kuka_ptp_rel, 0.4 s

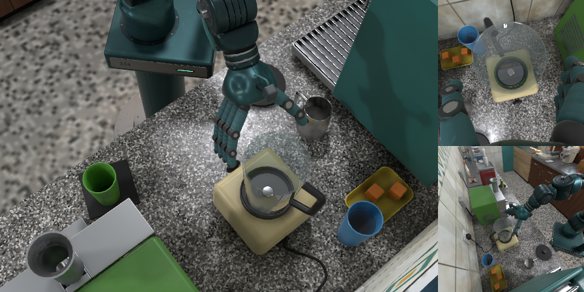R joints -34 10 97 1 34 90, 545 346 296, 54 35 -77, 54 -84 0, 126, tips 0 -83 140, 35 81 143, 12 80 143, -12 80 143, -35 80 143. Camera 965 300 1134, -42 -4 -91, -12 99 2

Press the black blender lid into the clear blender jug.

PTP_REL {A1 -0.16, A2 -5.14, A3 0.48, A4 0.19, A5 4.68, A6 -0.06}
